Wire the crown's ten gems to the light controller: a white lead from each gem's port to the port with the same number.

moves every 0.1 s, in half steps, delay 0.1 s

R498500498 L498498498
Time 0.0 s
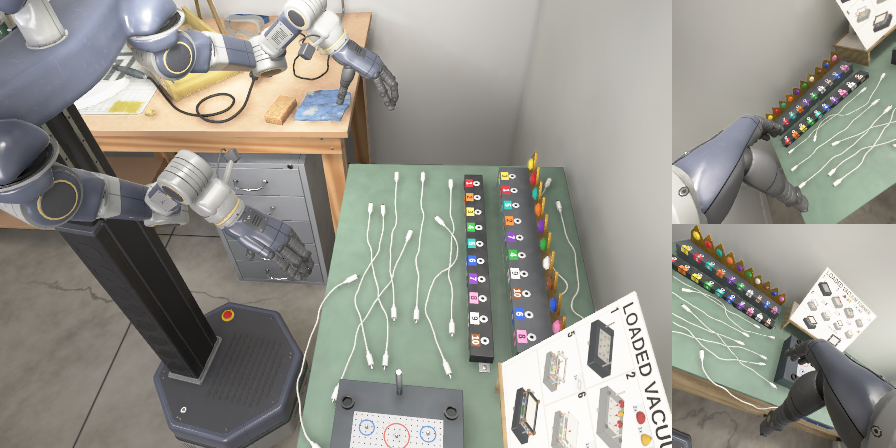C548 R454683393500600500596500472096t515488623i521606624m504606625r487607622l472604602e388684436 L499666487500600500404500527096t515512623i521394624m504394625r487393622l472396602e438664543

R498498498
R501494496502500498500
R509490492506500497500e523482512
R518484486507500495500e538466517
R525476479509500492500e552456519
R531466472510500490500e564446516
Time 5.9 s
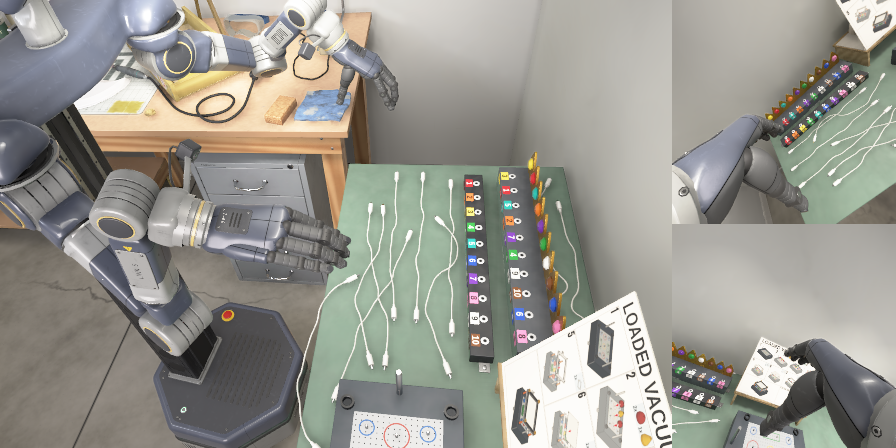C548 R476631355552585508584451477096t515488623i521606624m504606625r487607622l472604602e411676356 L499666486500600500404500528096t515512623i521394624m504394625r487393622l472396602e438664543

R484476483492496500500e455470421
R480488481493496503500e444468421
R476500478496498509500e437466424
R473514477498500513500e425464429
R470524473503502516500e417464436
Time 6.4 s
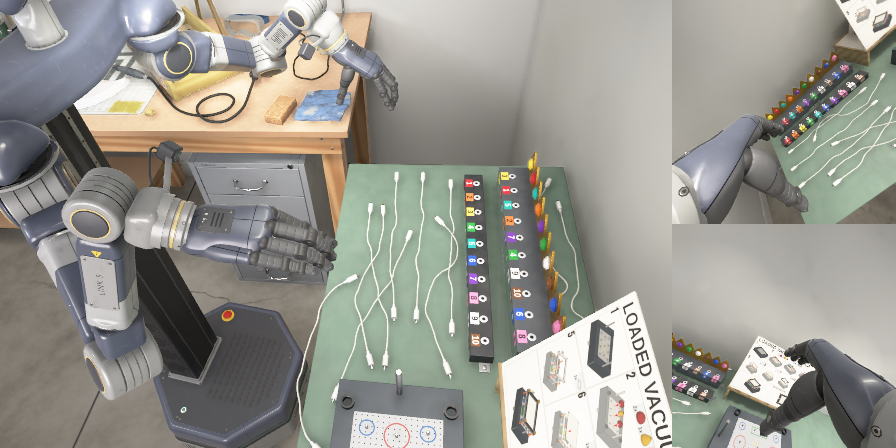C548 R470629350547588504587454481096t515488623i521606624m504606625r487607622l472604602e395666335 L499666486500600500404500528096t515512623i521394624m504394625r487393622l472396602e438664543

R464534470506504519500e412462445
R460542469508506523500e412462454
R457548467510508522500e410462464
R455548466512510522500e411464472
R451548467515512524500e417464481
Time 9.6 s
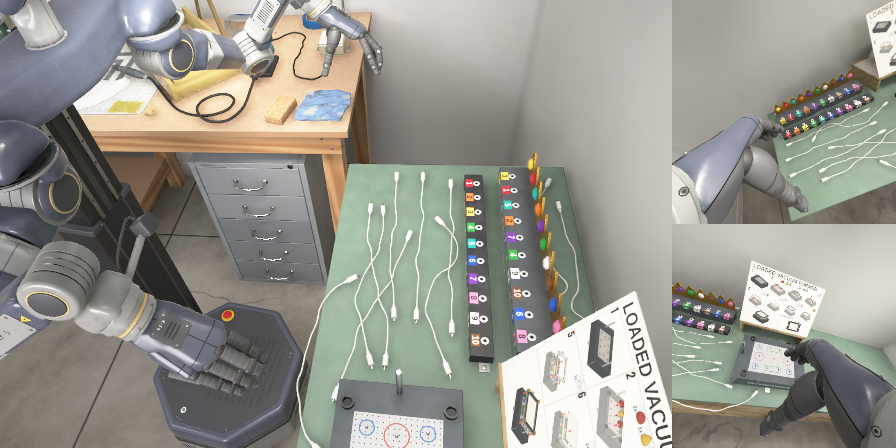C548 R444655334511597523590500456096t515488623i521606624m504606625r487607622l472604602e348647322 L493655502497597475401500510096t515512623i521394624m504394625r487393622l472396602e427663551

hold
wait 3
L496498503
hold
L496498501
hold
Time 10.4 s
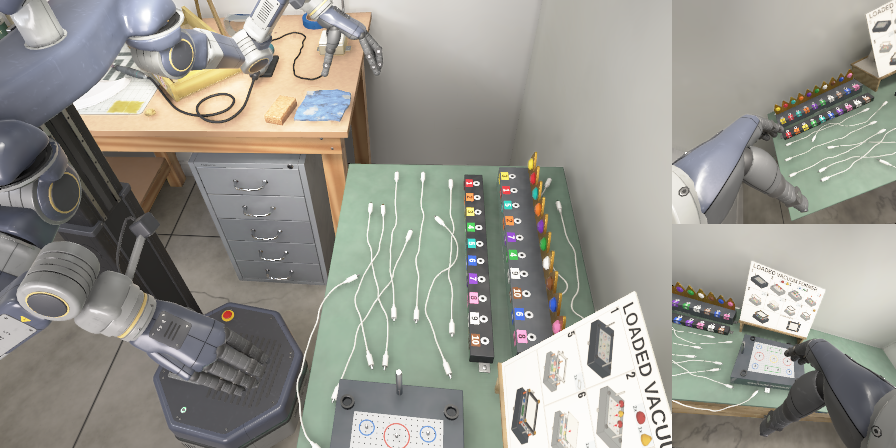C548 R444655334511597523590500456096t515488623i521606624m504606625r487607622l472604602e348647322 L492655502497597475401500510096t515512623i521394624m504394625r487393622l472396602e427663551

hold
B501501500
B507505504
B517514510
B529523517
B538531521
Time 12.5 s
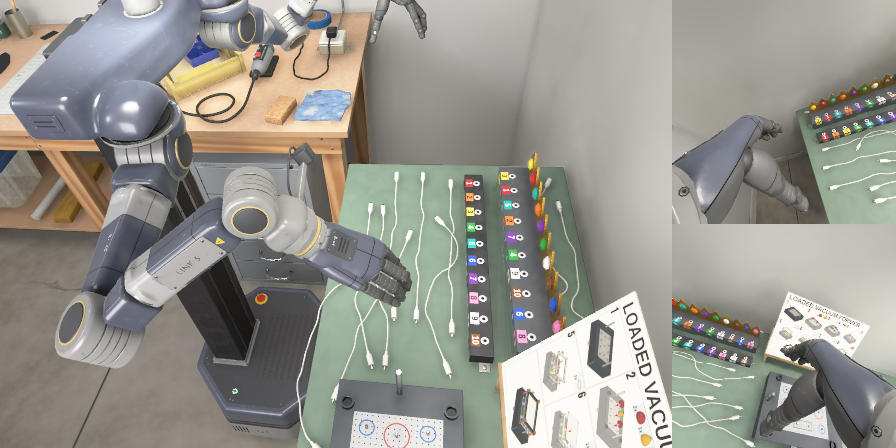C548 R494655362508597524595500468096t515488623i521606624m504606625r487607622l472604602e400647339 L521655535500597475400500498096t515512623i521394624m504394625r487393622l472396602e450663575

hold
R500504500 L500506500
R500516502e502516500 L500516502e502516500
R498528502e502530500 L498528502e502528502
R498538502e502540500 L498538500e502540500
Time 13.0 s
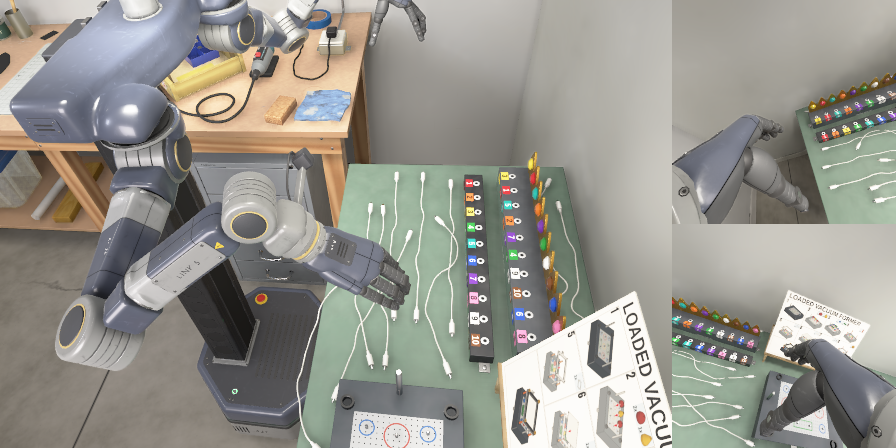C548 R494659362508597524595500468096t515488623i521606624m504606625r487607622l472604602e400651339 L521659535500597475400500498096t515512623i521394624m504394625r487393622l472396602e450667575

R498548500e500546502 L498548500e498548496
R498550500e500548502 L496548500e498548496
R496544500e500544502 L496544500e498544498
R498538500e500538500 L498538500e500538500
R498534500e502536498 L498534500e502534502
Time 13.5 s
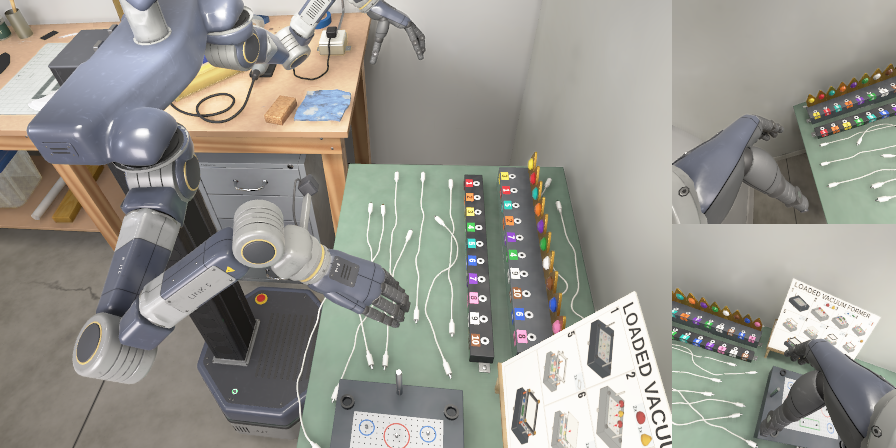C548 R494671362508597525595500468096t515488623i521606624m504606625r487607622l472604602e400663339 L521671535500597475400500498096t515512623i521394624m504394625r487393622l472396602e449679575

R498534500e502538498 L498536500e502536502
R498538500e502540500 L498538500e502540500
R498538500e502540500 L498538500e502540500
R498540500e500540500 L498540500e500542500
R498538500e502540500 L498538500e502540500
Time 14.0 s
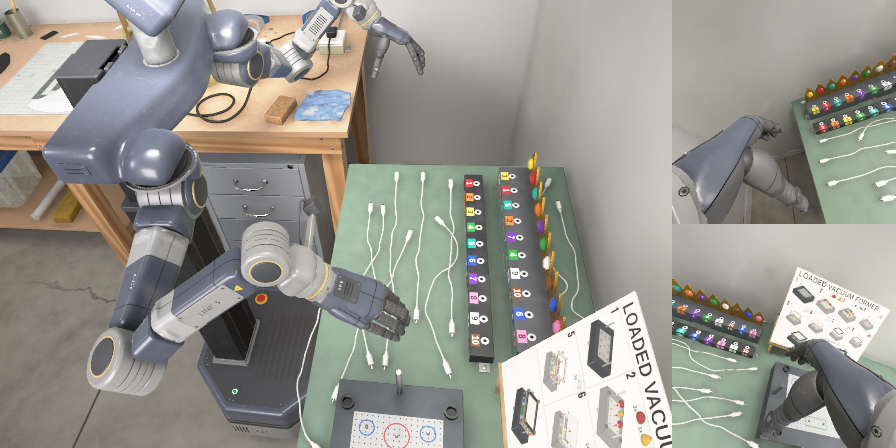C548 R494682362508597524595500468096t515488623i521606624m504606625r487607622l472604602e400673339 L521682535501597475400500498096t515512623i521394624m504394625r487393622l472396602e449690575

R496538500e502540500 L498540502e500540500
R498540500e502540500 L498540502e500540500
R498538502e502538500 L498536500e502538500
R498528502e504530498 L498528500e506530504
R498516500e504520496 L498516500e506520504
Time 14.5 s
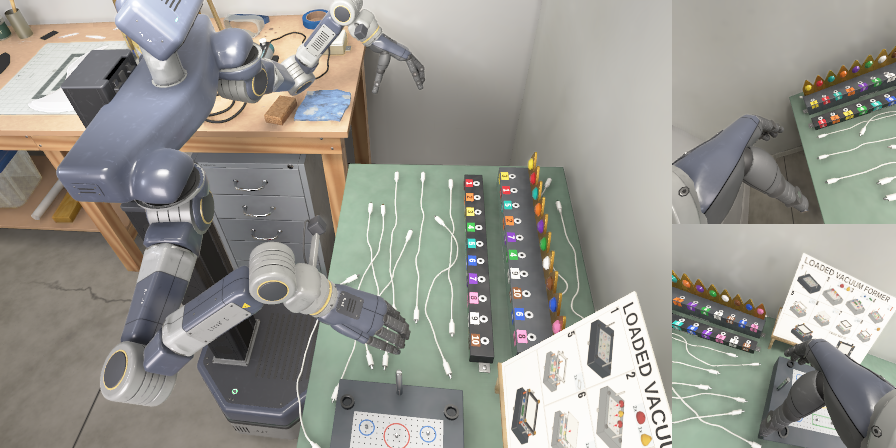C548 R494692362508597524595500468096t515488623i521606624m504606625r487607622l472604602e400684339 L521692535501597475400500498096t515512623i521394624m504394625r487393622l472396602e450700575

hold
hold
hold
hold
hold
hold
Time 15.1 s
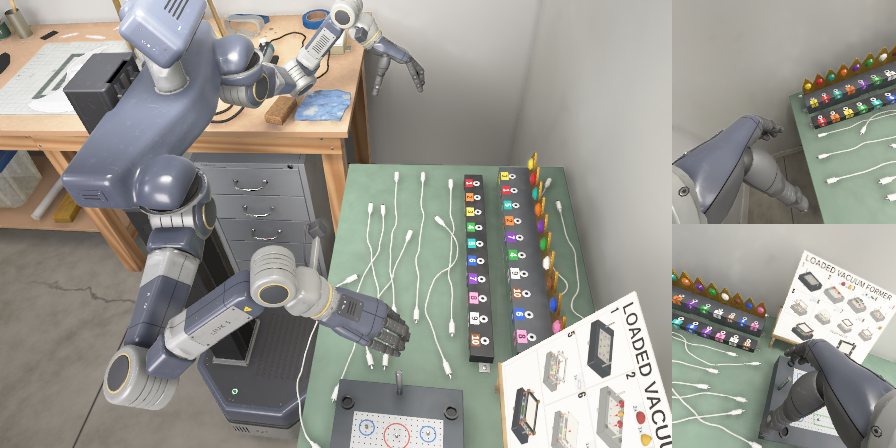C548 R494693362508597524595500468096t515488623i521606624m504606625r487607622l472604602e401685339 L521693535501597475400500498096t515512623i521394624m504394625r487393622l472396602e450701575

Li498500500m500512501r500507501l500501500
Li496500500m500543488r500533498l502518507
Li495500500m501558464r502561474l505549500
Lm502544455r502555453l507562474
Li498500500m502520466r504530452l505543455
Lm501505485r502505472l503515461
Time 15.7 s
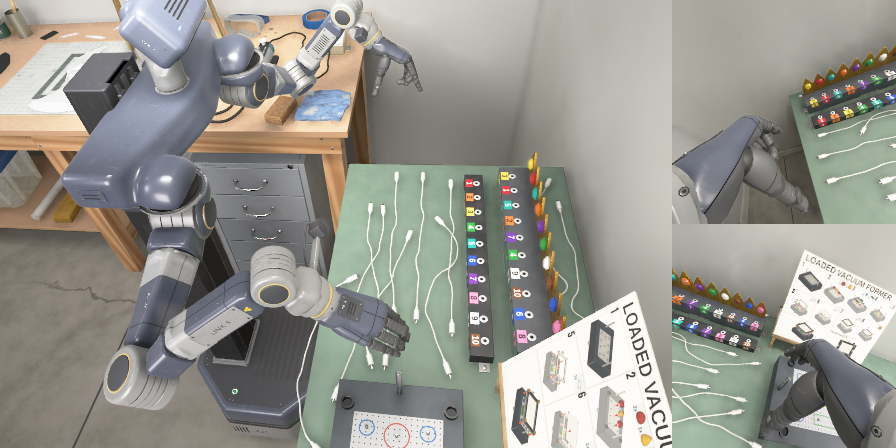C548 R494693362508597524595500468096t515488623i521606624m504606625r487607622l472604602e401685339 L521693535501597475400500498072t515512623i516396624m505454586r490458587l477456591e450701575

Lm500502493r500501489l501500480
Lm500500495r500500495
Rm500499500 Ll501500497
Ri498500500m500488501r500494501l500499500 Lr500500498
Ri496500500m500457488r500467498l502482507 Ll500500499
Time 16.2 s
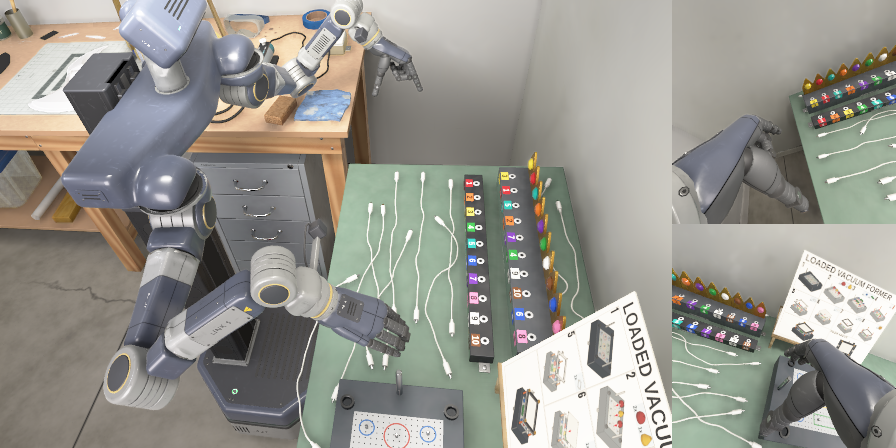C548 R494693362508597524595500468096t515488623i521606624m504606625r487607622l472604602e401685339 L521693535501597475400500498072t515512623i515394624m506456574r490460567l479461560e450701575

Ri495500500m501442464r502438474l505451500
Rm502456455r502445453l507438474
Ri498500500m502480466r503470452l505457455
Rm501496485r501493472l503484459
Rm501498493r500499491l500499480
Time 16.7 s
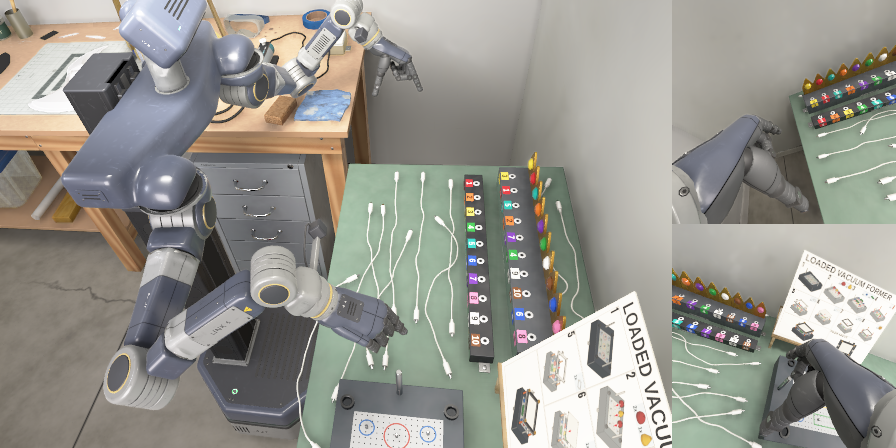C548 R494693362508597524595500468072t515488623i516605624m506544580r490540574l478538572e401685339 L521693535501597475400500498072t515512623i515394624m506456574r490460566l479461560e450701575

Rm500500495r500500498
R501502518500500502500t500507501i500493501r500501496l500501498
R511512551502502506500t500512501i500489501
R523522585502504508500t500512501i500488501
R531528608504504508500t500511498i499487492e574484493
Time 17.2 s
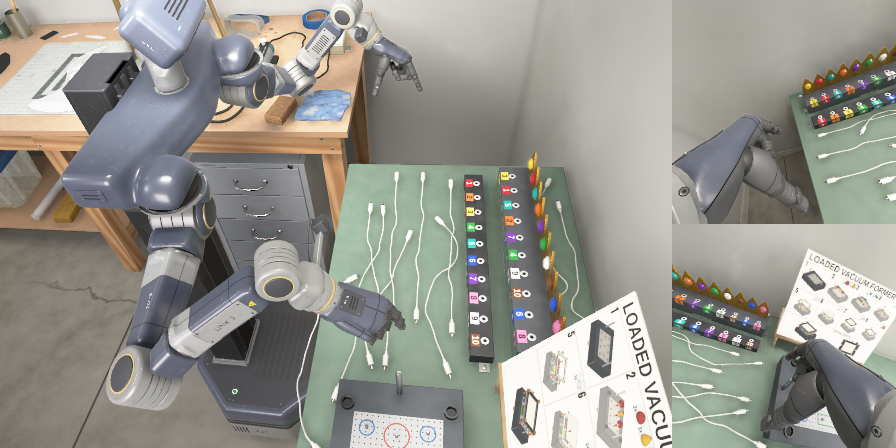C548 R496695369506597525594503467058t515497624i516596625m506544574r490540567l478539560e407684338 L521693535501597475400500498072t515512623i515394624m506456574r490460566l479461560e450701575

R534530620506504506500t500511491i500486486e586486499
R532532622506502504500t501513483i501488483e597492508
R532532622506500504500t500510485i501490490e603500518
R532532622508498501500t500511490i501490496e604504528
R532532622508496500500t500507498i500499500e600508536
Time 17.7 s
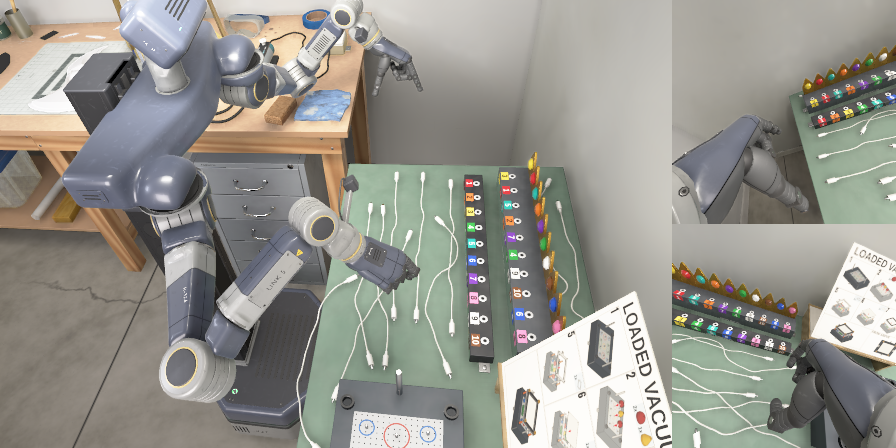C548 R506704402501595531594510466030t516515608i516576608m506544574r490540566l478539560e434682341 L521693535501597475400500498072t515512623i515394624m506456574r490460566l479461560e450701575

R532532622508496498500t501508498i501494498m500500498r500500498l501500498e597512544
R532532620508494496500t501503500i501497500m500499500r501500500l501500500e592514554
R530532620508492494500m500500501e584518561
R530532622508492494500m500500501r500500501e580520569
R532532622507492492500t500500499i500499499e573520574
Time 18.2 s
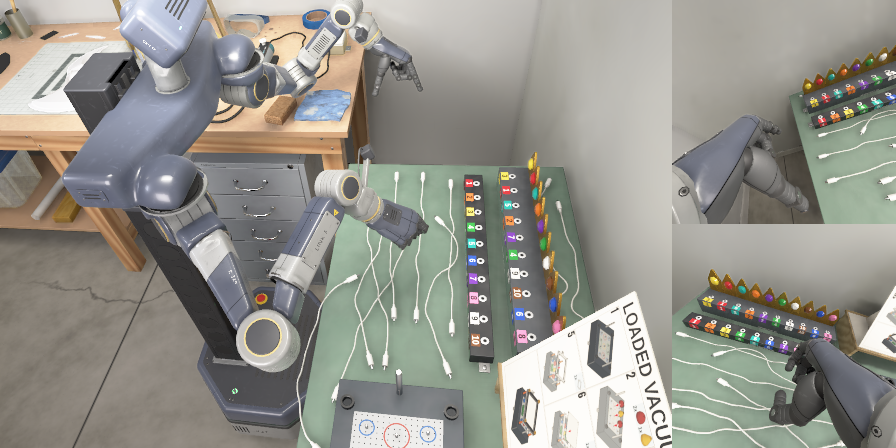C548 R515713436502593537596509472019t517523607i517569608m506543574r491540566l479539560e459685357 L521693535500597475400500498072t515512623i515394624m506456574r490460566l479461560e450701575

R532532620507490492500t500507498i501492497m500500498r499500498l500500498e565520578
R532532620507490492500t500502500i499500500m500500499r500499500l500499500e557518583
R532532620507492492500i499502501m500500501r500500501e552516587
R532532620507494492500m500500501r500500501l500500501e546514593
R532532620508494494500t500499500e538514596
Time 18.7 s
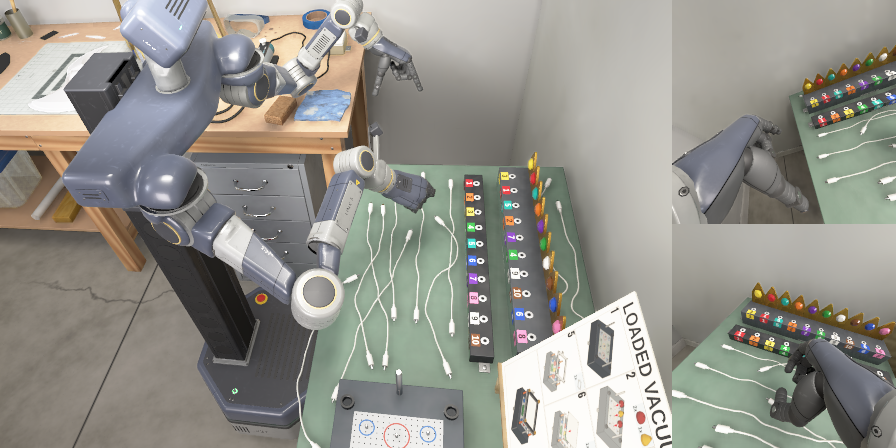C548 R524722470505590543598504481016t517525607i517568608m506543574r490540566l479538560e474689381 L521693535501597475400500498072t515512623i515394624m506456574r490460566l479461560e450701575

R533532618508496494500e530512600
R533536616508498494500e522512601
R531548612506498496500e514512603
R528562600504498496500e504516600
R525578583e494520593
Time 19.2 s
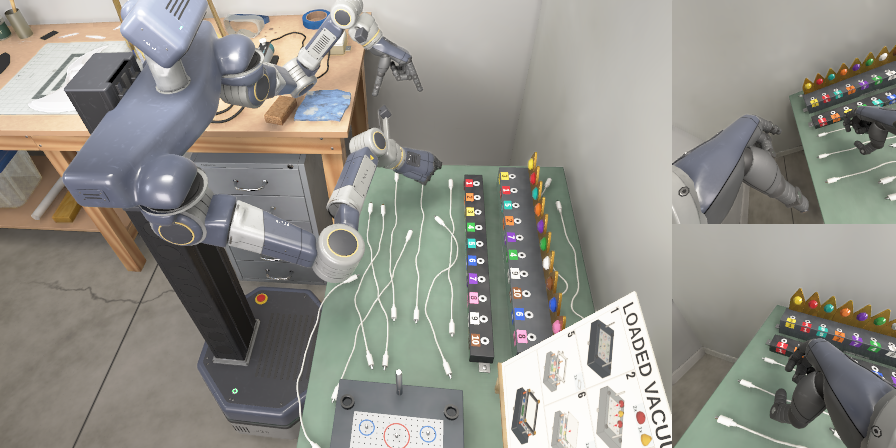C548 R533734503506587548599501485016t517525606i517569608m506544574r490540566l479539560e480693409 L521693535500597475400500498072t515512623i515394624m506456574r490460566l479461560e450701575

R520584563502500498500e485524575
R513576545e482522561
R510554527e485514541
R507524510
R502506500
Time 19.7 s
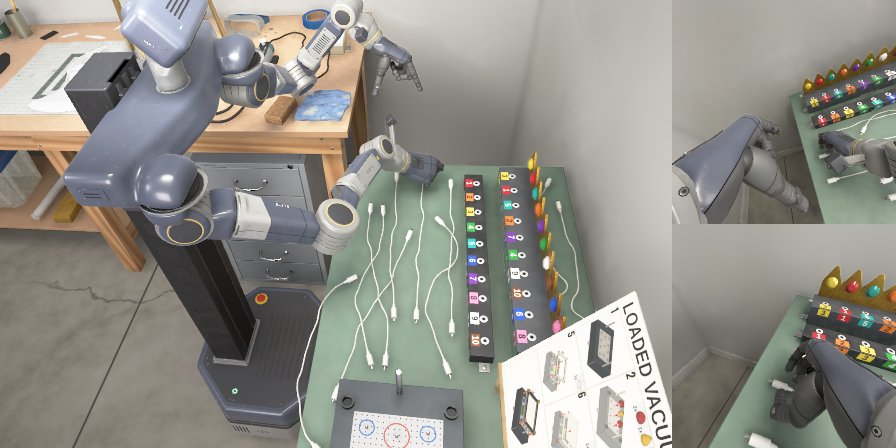C548 R537752517507587549599500486016t517525606i517569608m506544574r490540566l479539560e477697424 L521693535500597475400500498072t515512623i515394624m506456574r490460566l479461560e450701575

hold
hold
hold
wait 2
R500496494
hold
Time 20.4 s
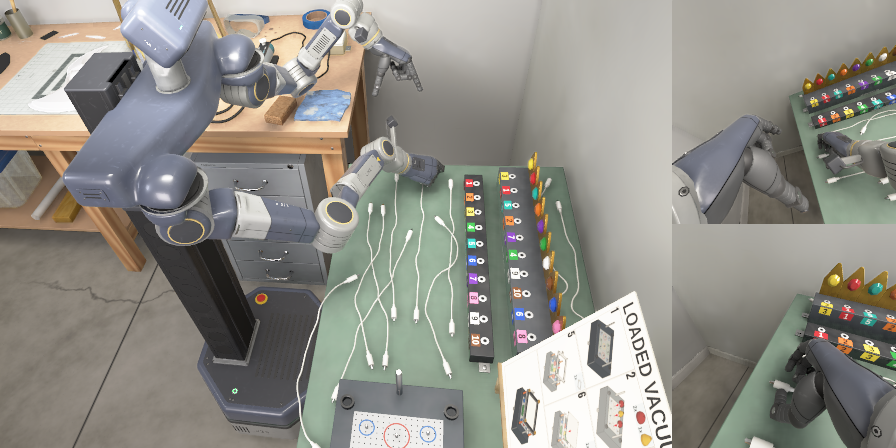C548 R537753517507587549599500485016t517525606i517569608m506544574r490540566l479539560e477697423 L521693535500597475400500498072t515512623i515394624m506456574r490460566l479461560e450701575

hold
hold
R498500498
R498504498
R498506498
R496508498
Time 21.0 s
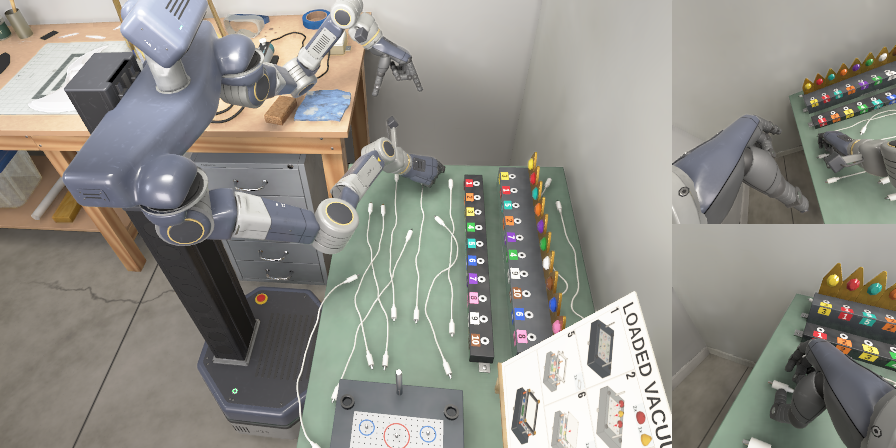C548 R537753517507587549599500485016t517525606i517569608m506544574r490540566l479539560e476697423 L521693535500597475400500498072t515512623i515394624m506456574r490460566l479461560e450701575

R496508498
R498508498
R498508498
R498510498
R496510498
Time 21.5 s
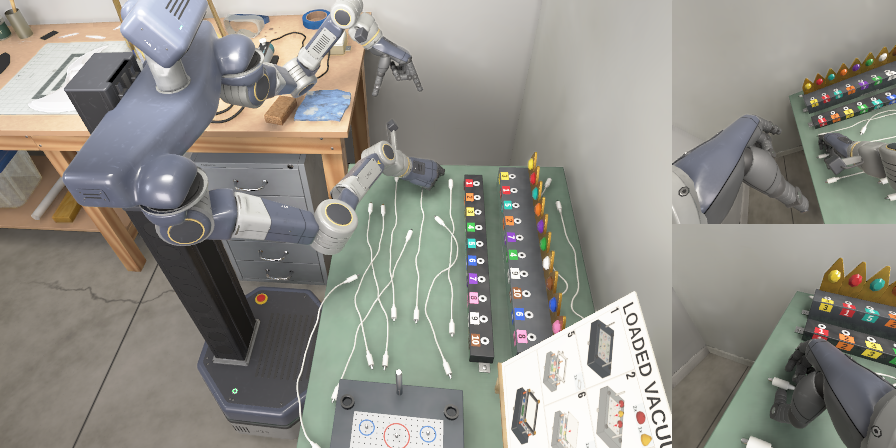C548 R537756517507587549599500485016t517525606i517569608m506544574r490540566l479539560e476699424 L521693535500597475400500498072t515512623i515394624m506456574r490460566l479461560e450701575

R496508498
R498508498
R498508498
R496510498
R496510498
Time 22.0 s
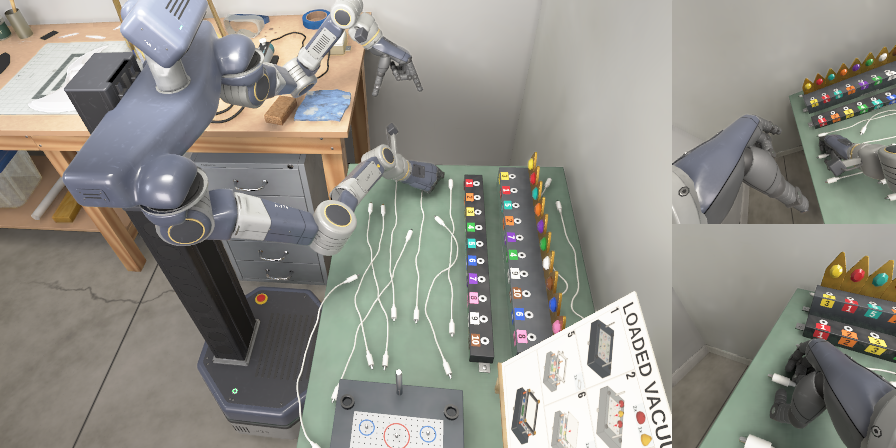C548 R537759517507587549599500485016t517525606i517569608m506544574r490540566l479539560e475700424 L521693535500597475400500498072t515512623i515394624m506456574r490460566l479461560e450701575

R498498498
hold
hold
hold
hold
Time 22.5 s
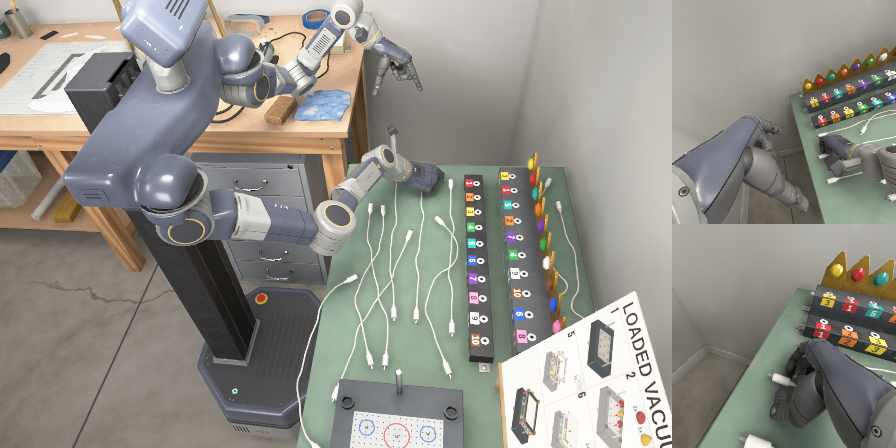C548 R537759517507587549599500485016t517525606i517569608m506544574r490540566l479539560e475700424 L521693535500597475400500498072t515512623i515394624m506456574r490460566l479461560e450701575

hold
Rt500504500i500496500
Rt500505500i500495500
hold
Ri501495500
Ri501495500
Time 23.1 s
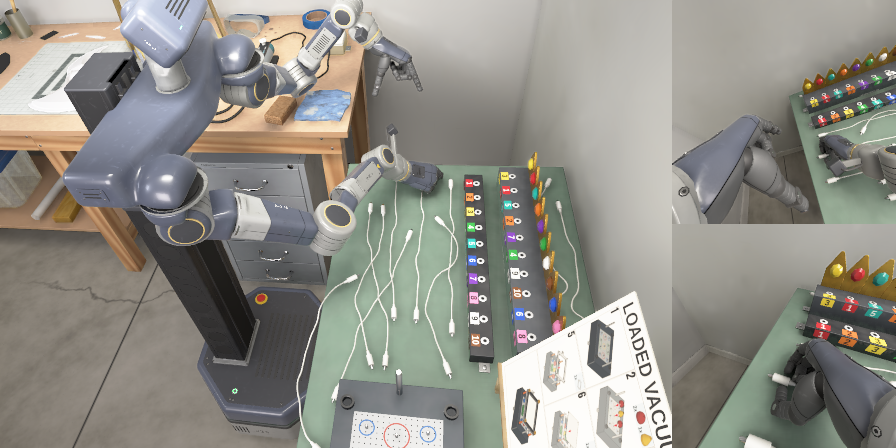C548 R537759517507587549599500485009t517530606i518564608m506543574r490540566l479539560e475700424 L521693535500597475400500498072t515512623i515394624m506456574r490460566l479461560e450701575

Rt500501500i501495500
Rt500503500i500495500
Rt500503500i500495500
Rt500504500i500495500
Rt500504500i501495500
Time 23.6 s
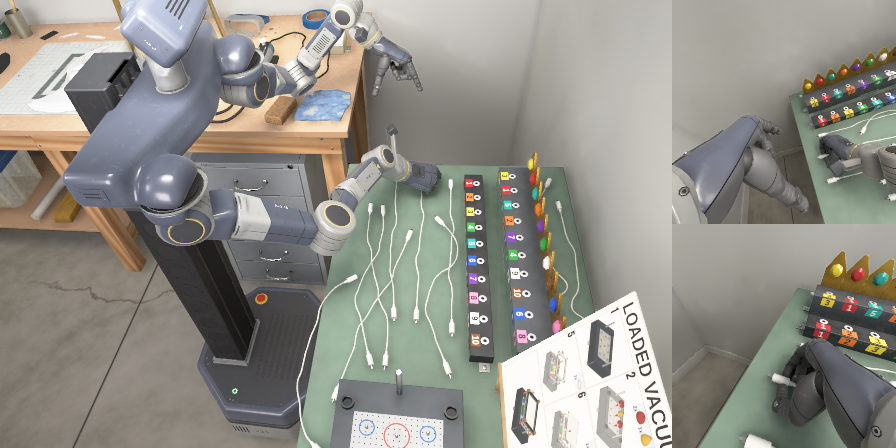C548 R537759517507587549599500485003t517533606i518557608m506543574r490540566l479539560e475700424 L521693535500597475400500498072t515512623i515394624m506456574r490460566l479461560e450701575

Rt500501499i500498499
Rt501505497i501494496m500500498r500500497l500500498
Rt501510494i502490493m500500497l501500497
Rt501507496i502493495m500500497r500500497
Rt501503499i501497498m500500497r500500497l501501497
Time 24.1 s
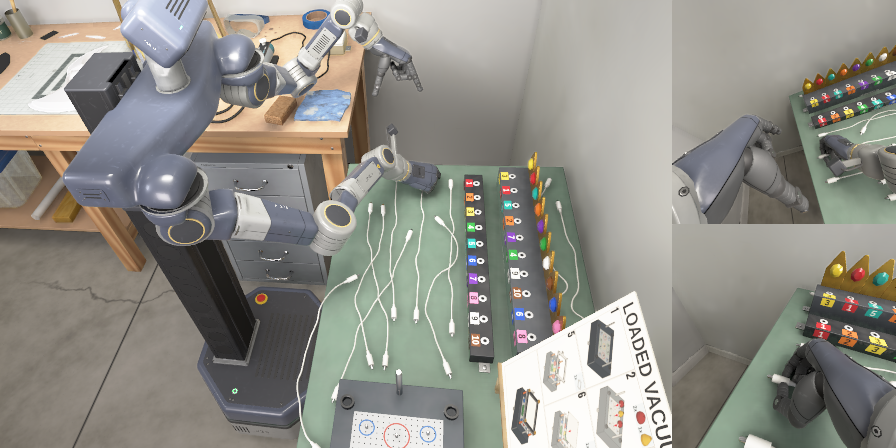C548 R537759517507587549599500485000t518534606i519556607m506543571r490540563l479539557e475700424 L521693535500597475400500498072t515512623i515394624m506456574r490460566l479461560e450701575

Rm500500497r500500497
R498500498i500496498m500500497r500500497l500500498
Rt500503498m500500497r500500497l500500498
Rt500505498i501494498m500500497l500500498
Rm500500497r500501497l500501498
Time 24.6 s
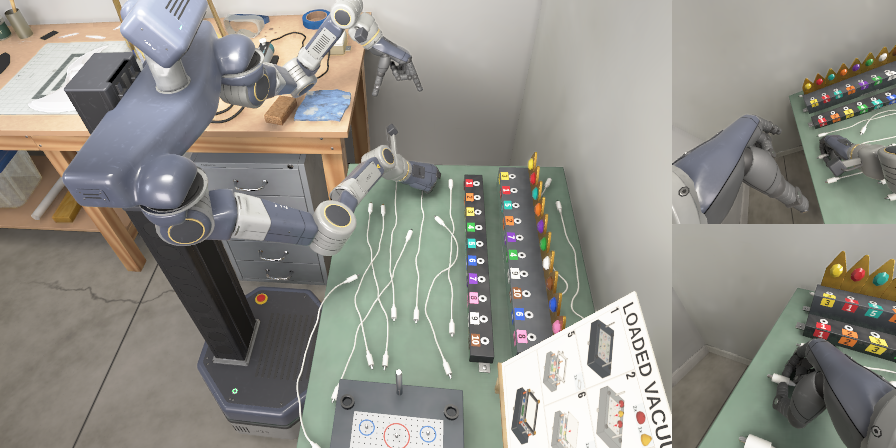C548 R537759517507587549599500485001t518534606i519556608m506544567r490540559l479540554e475700424 L521693535500597475400500498072t515512623i515394624m506456574r490460566l479461560e450701575

hold
Rt500506497i501493496m500501498l500501498
R496496498t500507497i501492496m500501498r500501499
R498490498t500508496i501491495l500501499
R498482498t501507497i501492496m500501499r500501499
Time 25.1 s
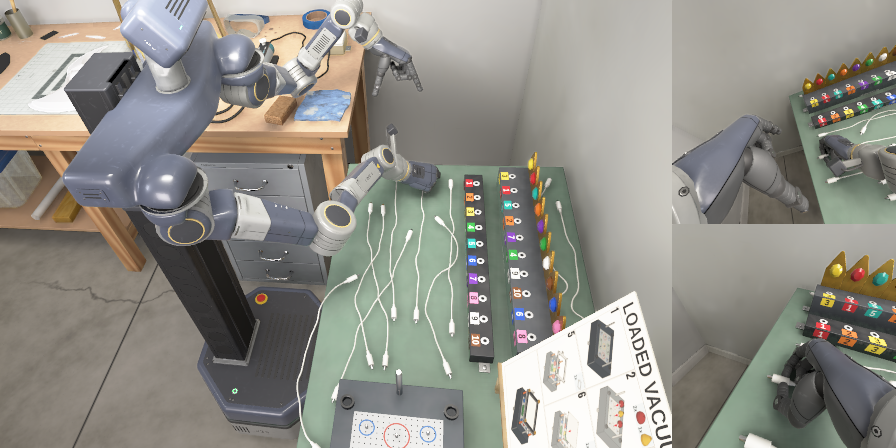C548 R537758516507587549599500485001t517534606i519556608m506545563r490541557l478541551e475700424 L521693535500597475400500498072t515512623i515394624m506456574r490460566l479461560e450701575

R498470500t501504498i501494497r499501499
R498460500r499501499
R498454498r500501499
R498454498
R498460498e510482495
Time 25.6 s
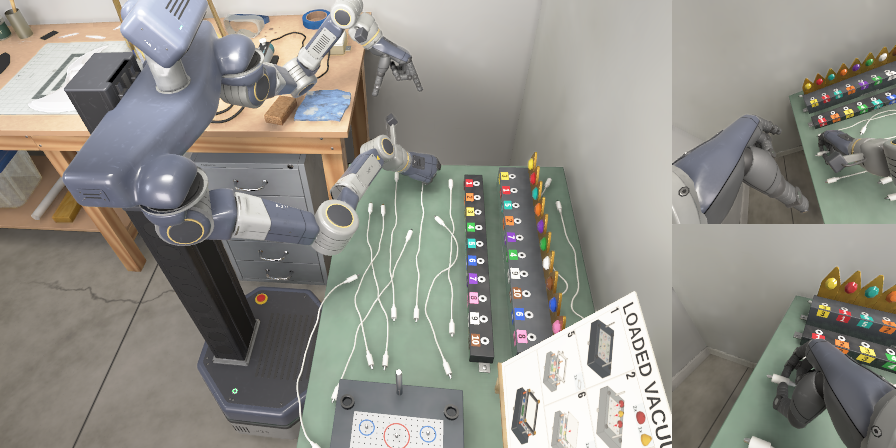C548 R537748517507587549599500485001t518534606i519556608m506545563r490543556l478542551e477697422 L521693535500597475400500498072t515512623i515394624m506456574r490460566l479461560e450701575

R498470498e508484498
R498482498e504490500
R498492498
hold
hold
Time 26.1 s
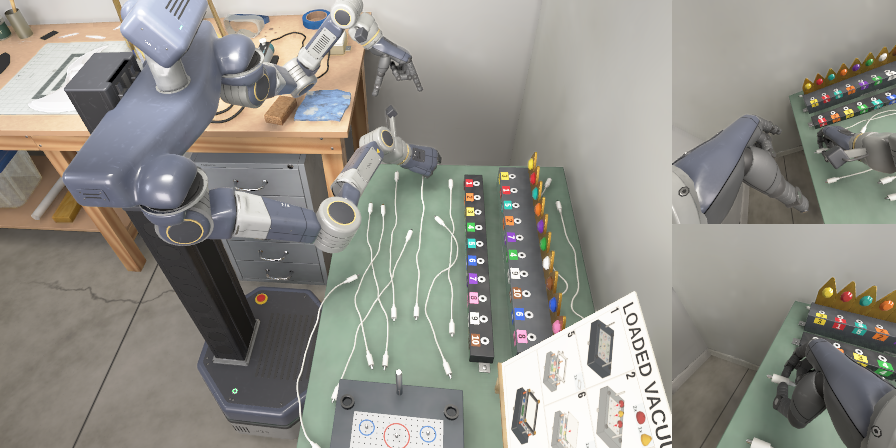C548 R537744516507587549599500485001t518534606i519556608m506545563r490543556l478542551e478694422 L521693535500597475400500498072t515512623i515394624m506456574r490460566l479461560e450701575

R496486464490492493500
R494472428477484483500
R492462402467478478500t501505498e515474419
R491458388460474476500t501506497i501493496e512462409
R491458382456472475500t501508496i501492495e506458403
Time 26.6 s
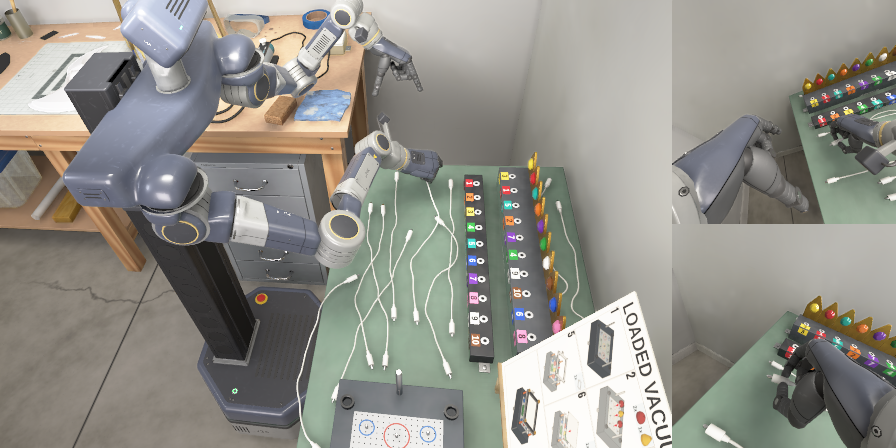C548 R536737497515594530599484502001t518534606i519556608m506545563r490543556l478542551e481690404 L521693535500597475400500498072t515512623i515394624m506456574r490460566l479461560e450701575

R489458382454470473500t501509495i502491494e498454404
R487458381454470473500t501510495i502490494e490448402
R489458380454470473500t501511494i502489493e482440401
R489460380454470473500i501488493e474434405
R489460380454470473500e464430408
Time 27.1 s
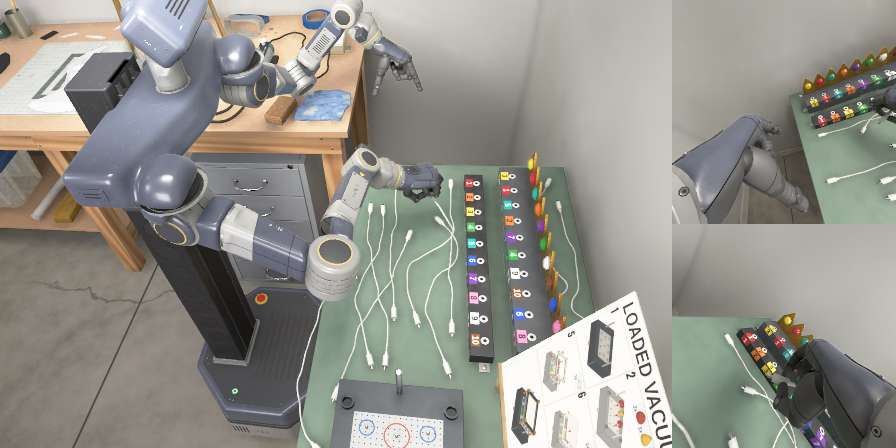C548 R534726463537593496586467539001t518535606i519556608m506545563r490543556l478542551e477675378 L521693535500597475400500498072t515512623i515394624m506456574r490460566l479461560e450701575

R490464378456472475500e452434411
R496468378458472477500t501509495i502490494e441432414
R513478379461474478500t501508496i502491495e435442422
R529490380465478478500t501504498i501495497m500500499e434458432
R545500383469480480500e441476448
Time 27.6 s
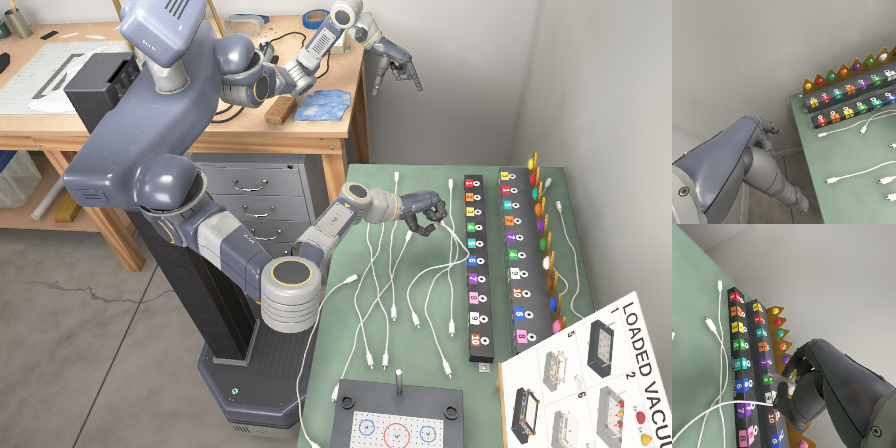C548 R538718430560576475565471570001t518534606i519556608m506545563r490543556l478542551e461660355 L521693535501597475400500498072t515512623i515394624m506456574r490460566l479461560e450701575

R553506384471480482500e445490455
R555510386471480482500t500505498i501494497e449506461
R555510386471480482500t500506497i501493496m500500501e454524467
R555510386471480482500t501508496i502492495e460542472
R557510388471480482500t501509496i502491495e465560480 Le500498500
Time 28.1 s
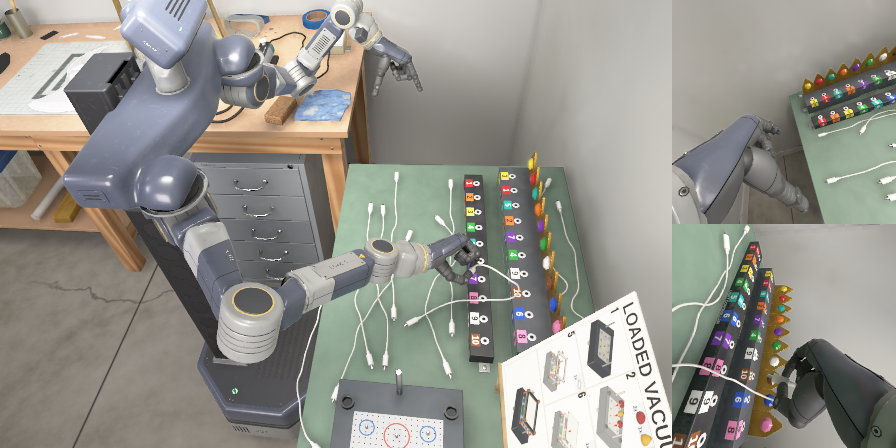C548 R554720398577556469546484587001t518534606i519556608m506545563r490543556l478542551e447663345 L521693535500597475400500498072t515512623i515394624m506456574r490460566l479461560e450701575

R564518398475482484500t501510495i502490494
R571526411479486485500t501511494i502488493
R571532442487492491500
R564538472496496496500t501512494
R548538491
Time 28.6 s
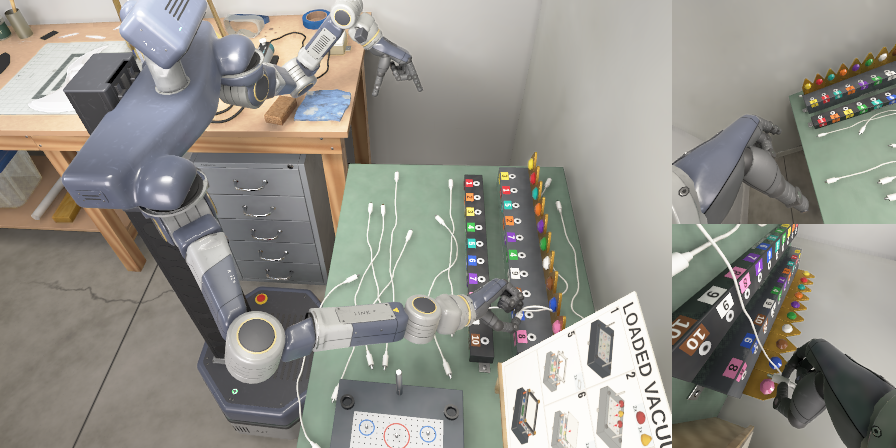C548 R573727378585543471535495594001t518534606i519555608m506545563r490543556l478542551e449682349 L521693535500597475400500498072t515512623i515394624m506456574r490460566l479461560e450701575

R528536498
R510524499t501510495i502490494
R500512500t501506497i502493496m500500499
R498504498t500505498i501494497
hold
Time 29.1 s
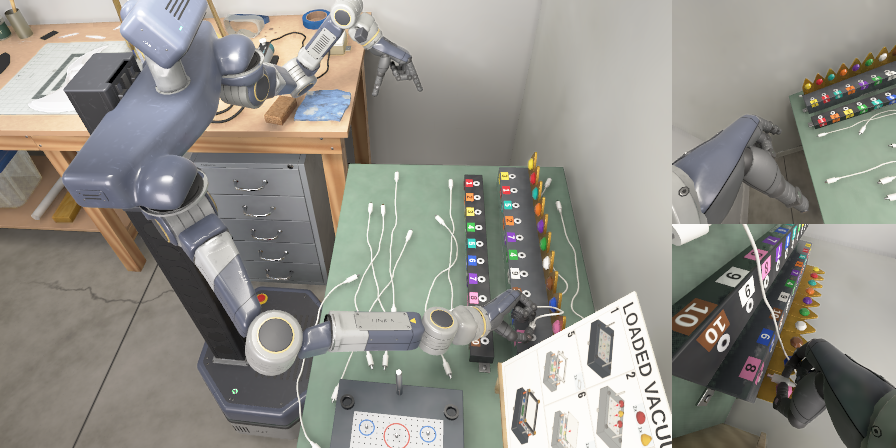C548 R577734378585543471535495594001t518534606i519555608m506545562r490543556l478542551e452689353 L521693535501597475400500498072t515512623i515394624m506456574r490460566l479461560e450701575

R498500500
Rm500500501
hold
R498498500
hold
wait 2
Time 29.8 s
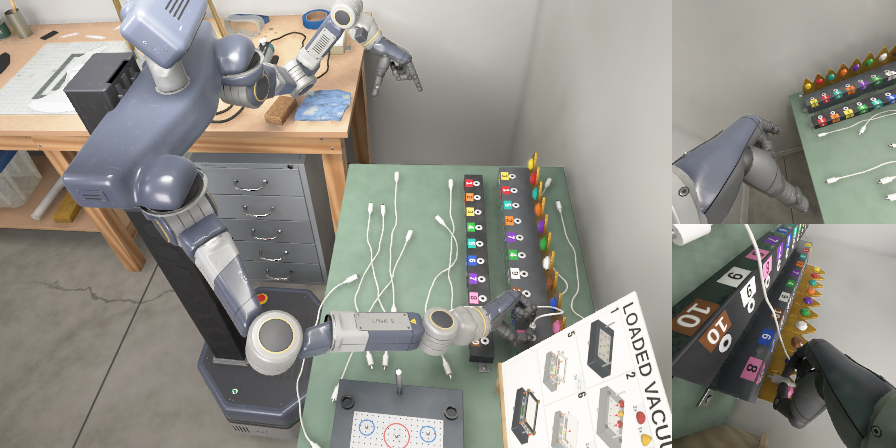C548 R577734378585543471535495594001t517534606i519555608m506545563r490543556l478542551e452689353 L521693535500597475400500498072t515512623i515394624m506456574r490460566l479461560e450701575

hold
R496498502
hold
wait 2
R502502496
R503506492e505514510
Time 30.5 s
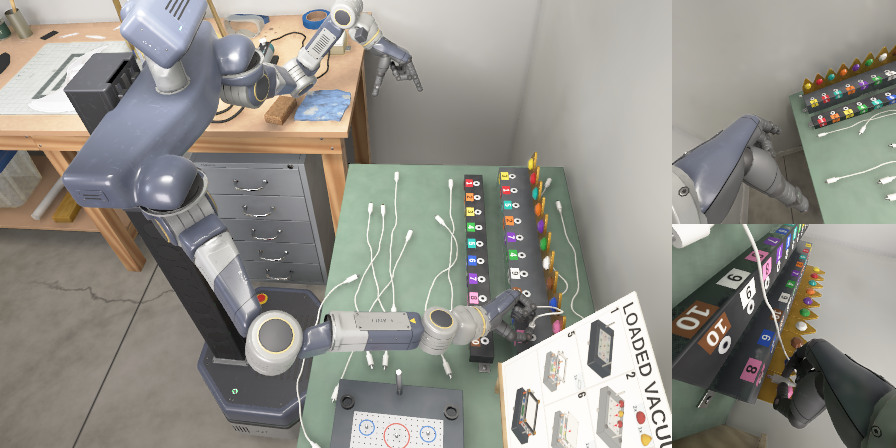C548 R577734378585543470535495593001t517534606i519555608m506545563r490543556l478542551e452690354 L521693535500597475400500498072t515512623i515394624m506456574r490460566l479461560e450701575

R502506496e502514508
Re502508506
R498502500
R498504500
R498506500
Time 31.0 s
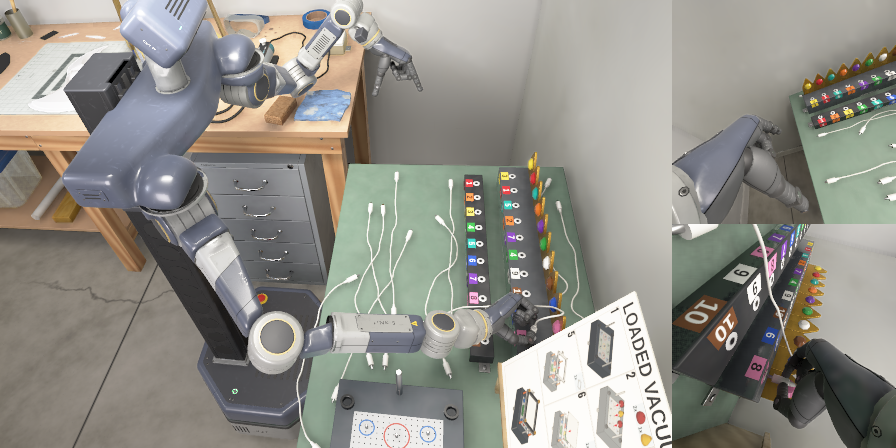C548 R577736377585543471535495594001t517534606i519555608m506545563r490543556l478542551e452692355 L521693535500597475400500498072t515512623i515394624m506456574r490460566l479461560e450701575

R498504500
R498504500
R498504500
Rt502507497i502493496
Rt502508496i502491495
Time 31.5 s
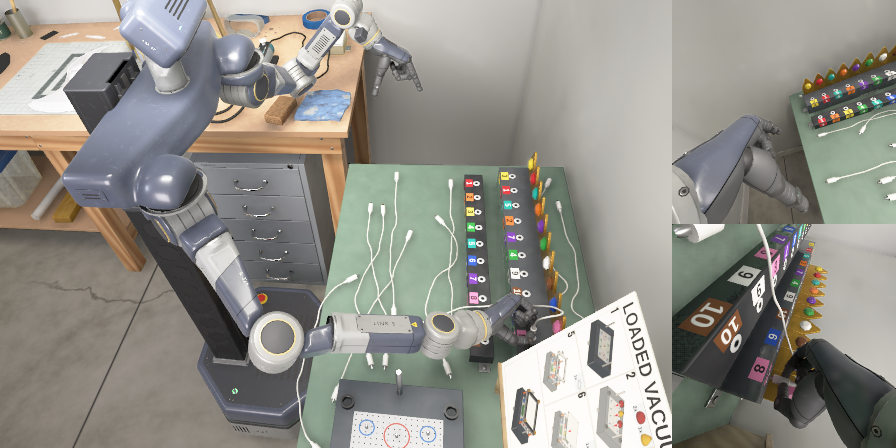C548 R577737377585543471535495594001t517534606i519556608m506545563r490543556l478542551e452693355 L521693535501597475400500498072t515512623i515394624m506456574r490460566l479461560e450701575

Rt503509495i502490494
Rt502510495i501489493
R498504498t503514493i502486491r499500500
R498508498t503519489i501482487
R498512492i499481486
